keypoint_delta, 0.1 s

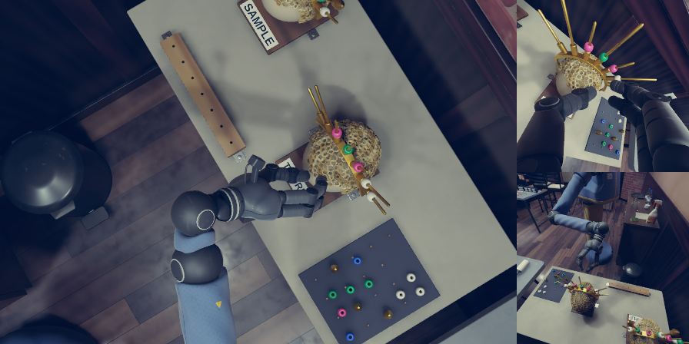R 82 1245 96, 77 59 24, 61 -57 -55, 20, tips 0 -22 176, 15 21 178, -15 21 178. Base. Camera 1520, -1 100 9, 100 1 0

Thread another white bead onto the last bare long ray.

R504512457495499508493506515t500500500i500500500m500500499 B500500500
